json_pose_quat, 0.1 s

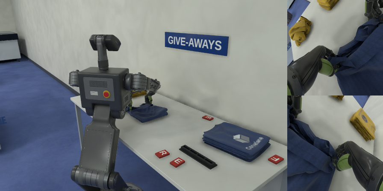R 644 -111 18, -9 -15 -98, 51 84 -18, 3, tips 17 48 116, 20 65 124, 4 66 123, -12 71 122, -28 73 109. L 477 20 20, -16 -16 -97, -74 -64 23, 8, tips 17 -39 120, 21 -62 123, 4 -63 123, -12 -64 122, -28 -66 109. Base. Camera -1277 -673 828, 90 29 -34, 29 -96 -3
{"right": {"position": [0.644, -0.111, 0.018], "rotation": [0.022, -0.268, -0.959, 0.086], "gripper": 0.003, "thumb": [0.017, 0.048, 0.116], "index": [0.020, 0.065, 0.124], "middle": [0.004, 0.066, 0.123], "ring": [-0.012, 0.071, 0.122], "little": [-0.028, 0.073, 0.109]}, "left": {"position": [0.477, 0.020, 0.020], "rotation": [0.107, 0.903, -0.413, -0.042], "gripper": 0.008, "thumb": [0.017, -0.039, 0.120], "index": [0.021, -0.062, 0.123], "middle": [0.004, -0.063, 0.123], "ring": [-0.012, -0.064, 0.122], "little": [-0.028, -0.066, 0.109]}, "base": [0.000, 0.000, 0.000]}

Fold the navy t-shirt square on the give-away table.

{"right": {"position": [0.643, -0.113, 0.016], "rotation": [0.024, -0.268, -0.958, 0.095], "gripper": 0.000, "thumb": [0.017, 0.049, 0.117], "index": [0.020, 0.055, 0.122], "middle": [0.004, 0.062, 0.122], "ring": [-0.012, 0.065, 0.122], "little": [-0.028, 0.067, 0.109]}, "left": {"position": [0.474, 0.018, 0.018], "rotation": [0.115, 0.902, -0.413, -0.047], "gripper": 0.020, "thumb": [0.015, -0.028, 0.123], "index": [0.021, -0.067, 0.125], "middle": [0.004, -0.069, 0.125], "ring": [-0.012, -0.071, 0.122], "little": [-0.028, -0.073, 0.109]}}
